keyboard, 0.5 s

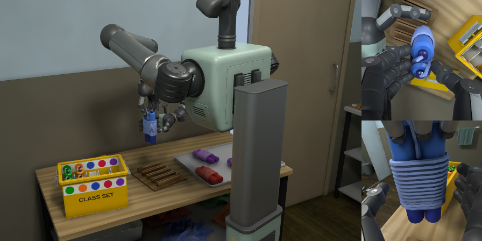R -148 673 1727, -62 0 -78, -78 1 62, 101, tips 0 -60 145, 23 59 147, 0 58 147, -23 59 147. L -157 591 1727, 2 100 0, -61 1 -80, 26, tips 0 21 144, 23 -22 147, 0 -22 146, -23 -17 146. Base. Camera 963, 0 35 94, 100 1 0

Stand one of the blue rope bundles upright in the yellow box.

R> d15 f1 w18 L> a4 r1 s3 e1 x15
